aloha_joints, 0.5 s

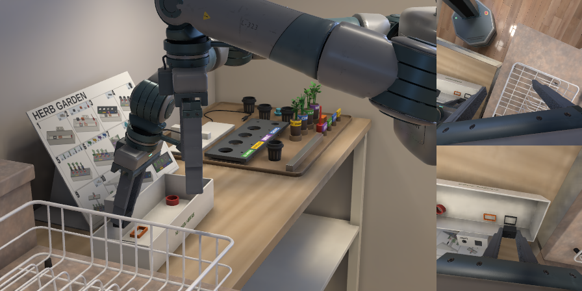R joints 96 -7 -107 57 -94 78 -89, 754 87 93, 28 -13 -95, 42 91 0, 35. L joints 113 53 -94 87 103 -104 36, 624 400 307, 0 0 -100, 0 100 0, 128. Torso joints 696. Base. Camera 671 1406 697, -8 -94 -33, -100 9 -2
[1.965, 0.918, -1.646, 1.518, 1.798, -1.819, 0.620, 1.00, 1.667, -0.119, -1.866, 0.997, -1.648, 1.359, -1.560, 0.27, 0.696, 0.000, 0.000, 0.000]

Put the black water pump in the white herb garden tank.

[1.966, 0.918, -1.646, 1.519, 1.798, -1.819, 0.621, 1.00, 1.607, -0.127, -1.896, 0.983, -1.685, 1.310, -1.545, 0.23, 0.696, 0.000, 0.000, 0.001]
